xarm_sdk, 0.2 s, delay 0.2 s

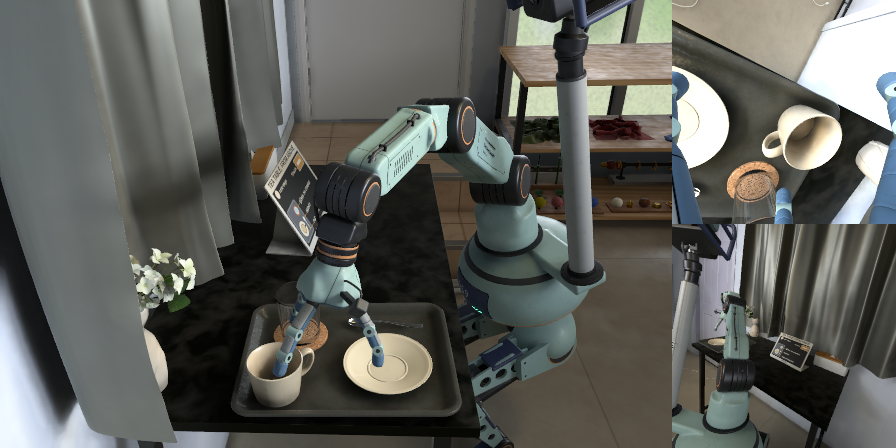R 581 408 111, 27 12 -95, 88 -44 19, 142, tips 0 -92 140, 79 45 141, -80 46 140. Base. Camera 781 1095 725, -29 -83 -49, -94 34 -3
arm.set_servo_cartesian([580.9, 407.9, 110.5, 168.5, -13.2, 66.1])
arm.set_gripper_position(850)
arm.move_thumb(0.0, -92.5, 140.3)
arm.move_index(79.0, 45.4, 141.1)
arm.move_middle(-80.0, 45.9, 140.4)
base.move(0.0, 0.0, 0.0)

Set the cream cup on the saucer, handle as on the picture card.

arm.set_servo_cartesian([631.2, 370.1, 116.2, 166.5, -21.5, 57.9])
arm.move_thumb(0.0, -92.9, 140.1)
arm.move_index(79.2, 45.6, 141.0)
arm.move_middle(-79.9, 45.8, 140.5)
base.move(-0.1, 0.3, 0.0)
